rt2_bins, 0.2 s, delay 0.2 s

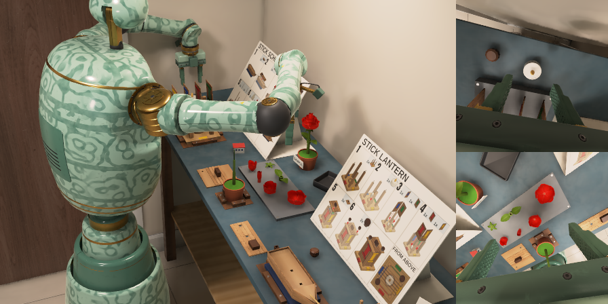R 460 -312 234, 0 0 -100, -58 -82 0, 110. L 581 422 89, 1 0 -100, 97 -24 1, 60. Base. Camera -624 -1559 1143, 49 70 -51, 82 -57 0

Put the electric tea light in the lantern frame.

0 128 128 128 128 128 128 0 128 127 111 128 128 128 116 128 128 128
